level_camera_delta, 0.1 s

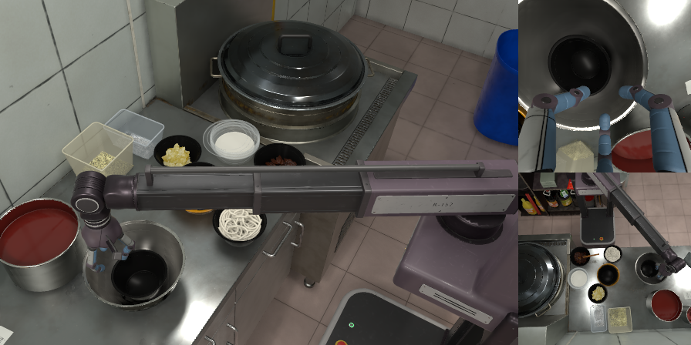R -317 1089 688, 0 100 -1, -100 0 -9, 50, tips 0 -33 146, 28 16 147, -28 17 146. Camera 1256, 4 74 67, 100 -5 0

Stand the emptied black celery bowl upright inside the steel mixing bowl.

R500476500500500500501t500501500i501500499m500500500
